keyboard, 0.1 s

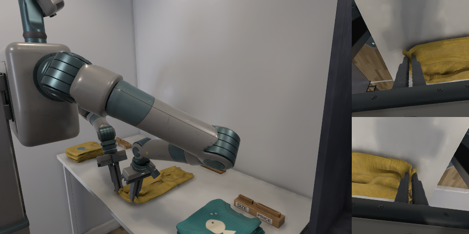R -192 546 873, -25 93 25, -74 -2 -67, 8. L -275 548 946, 23 93 -28, 75 2 67, 8. Base. Camera 582, 0 22 98, 100 2 0

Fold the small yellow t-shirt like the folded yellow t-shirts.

R> d2 r9 w3 x2 L> d3 r9 w2 j1 x1
